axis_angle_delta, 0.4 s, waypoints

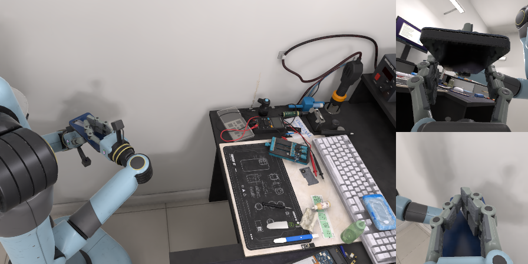R 304 12 918, 9 100 5, 98 -8 -16, 0. L 303 0 871, 10 -76 64, -97 7 24, 71. Camera -21 -603 1656, 53 35 -77, 60 -80 5

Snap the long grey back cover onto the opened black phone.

right position: -0.3 0.1 -1.1; rotation: -1.00 -0.07 0.01 0.4
left position: 0.1 0.0 0.0; rotation: -0.32 -0.91 0.28 0.1; gripper: 5.6
